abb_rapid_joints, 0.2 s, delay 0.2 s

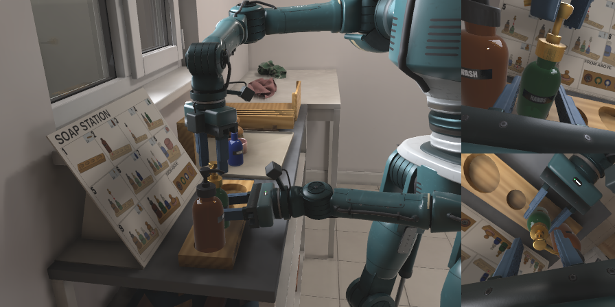R joints 89 24 -98 80 -89 81 -144, 522 -102 1004, 0 0 -100, -35 94 0, 50. L joints 12 0 -46 78 115 15 75, 521 -99 906, 86 -50 -12, -50 -87 1, 52. Torso joints 491. Base. Camera 749 650 1315, -31 -88 -35, -94 35 -5
T_ROB_R: MoveAbsJ [89.0,24.0,-98.4,80.1,-89.3,81.2,-144.4], vmax, fine, tool0;
T_ROB_R: g_MoveTo 49.9;
T_ROB_L: MoveAbsJ [11.9,-0.4,-45.5,78.4,114.9,14.9,75.1], vmax, fine, tool0;
T_ROB_L: g_MoveTo 52.4;
Set_torso [491.4];
Set_base [0.0,0.0,0.0];

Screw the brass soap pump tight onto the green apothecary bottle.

T_ROB_R: MoveAbsJ [85.6,23.2,-100.0,78.8,-92.1,77.7,-159.1], vmax, fine, tool0;
T_ROB_R: g_MoveTo 7.4;
T_ROB_L: MoveAbsJ [11.9,-0.4,-45.5,78.4,114.9,14.8,75.2], vmax, fine, tool0;
T_ROB_L: g_MoveTo 42.9;
